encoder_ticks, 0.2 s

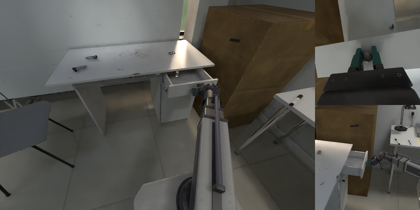R joints 31 45 45 33 -48 -44, 613 -249 679, 78 1 -63, -1 100 0, 23. Torso joints 325. Camera 34 152 1208, 68 -16 -71, -22 -97 0
2397,45,45,2418,1496,1548,23,325

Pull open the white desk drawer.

2436,21,21,2442,1478,1512,0,325
